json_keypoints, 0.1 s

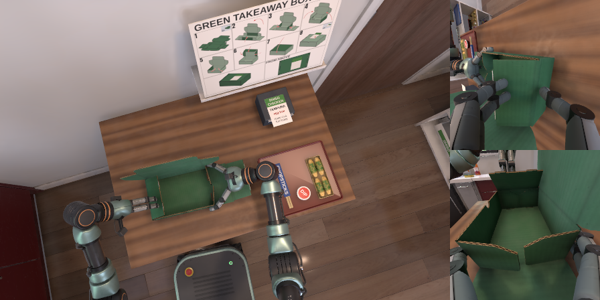R 533 -95 41, 2 93 -36, 100 -3 0, 126, tips 0 -89 135, 12 79 143, -12 78 144. L 498 113 105, 2 -62 -78, -4 78 -62, 48, tips 0 32 146, 12 -36 147, -12 -31 147. Base. Camera 418 -143 1147, 21 -4 -98, -20 -98 0
{"right": {"points": [530.3, -207.3, 84.7, 460.1, -93.5, 41.4, 606.2, -97.2, 41.5], "thumb": [0.0, -89.2, 134.9], "index": [11.5, 79.0, 143.1], "middle": [-11.5, 78.1, 143.6]}, "left": {"points": [496.3, 187.9, 199.1, 496.7, 140.1, 83.8, 499.6, 86.5, 126.4], "thumb": [0.0, 32.1, 145.6], "index": [11.5, -35.7, 146.9], "middle": [-11.5, -31.2, 146.5]}, "base": [0.0, 0.0, 0.000]}

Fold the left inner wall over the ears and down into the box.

{"right": {"points": [530.2, -206.6, 84.6, 460.3, -92.7, 41.4, 606.3, -96.7, 41.6], "thumb": [0.0, -90.2, 134.9], "index": [11.5, 78.0, 144.1], "middle": [-11.5, 76.1, 144.6]}, "left": {"points": [492.3, 169.1, 195.2, 498.1, 132.9, 75.8, 499.1, 75.0, 113.4], "thumb": [0.0, 32.4, 145.6], "index": [11.5, -35.0, 147.0], "middle": [-11.5, -31.5, 146.6]}}
